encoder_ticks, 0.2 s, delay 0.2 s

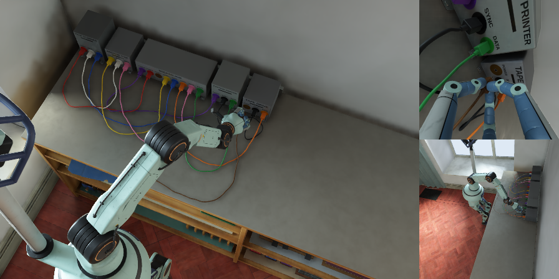R joints 23 51 91 -30 -26 67, 684 -252 880, 81 -13 -58, 28 -77 57, 6, tips 0 -14 145, 3 2 140, -13 9 145. Torso joints 286. Base. Camera -199 -447 2512, 40 15 -90, 36 -93 0
2310,2628,3083,1711,1751,2814,6,0,-14,145,3,2,140,-13,9,145,286,0,0,2048

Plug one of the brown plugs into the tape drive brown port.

2309,2631,3079,1713,1750,2813,0,-1,6,133,2,2,141,8,-16,124,286,0,0,2048
